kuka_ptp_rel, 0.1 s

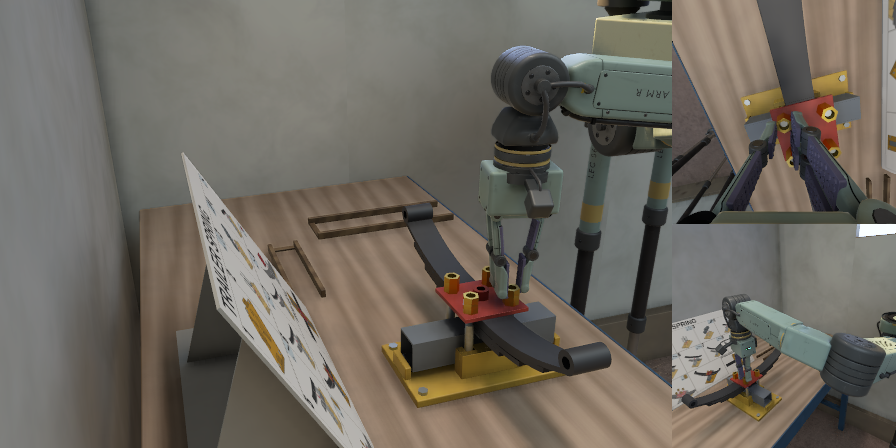R joints -70 106 81 96 74 97 -87, 708 177 135, 1 0 -100, 86 -52 1, 17. Torso joints 582. Base. Camera 1268 666 515, -49 -78 -39, -84 54 -3

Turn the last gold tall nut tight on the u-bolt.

PTP_REL {A1 0.25, A2 -0.79, A3 -0.65, A4 -0.16, A5 0.55, A6 1.16, A7 11.82}
GRIP(9.7)
